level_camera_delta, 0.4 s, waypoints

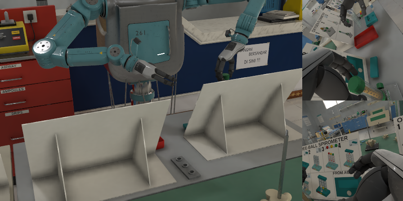R 55 469 1363, 83 50 25, 29 0 -96, 58, tips 15 10 124, 24 83 125, 6 83 125. L 281 488 1426, 0 100 0, 71 0 71, 43, tips 15 -18 124, 24 -76 126, 7 -76 125. Base. Camera 684, -1 38 93, 100 3 0

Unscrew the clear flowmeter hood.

R500500500500500500501t500500500i500500500m500500500 L500500500500587500501t500500500i501499499m500500500 B500500500
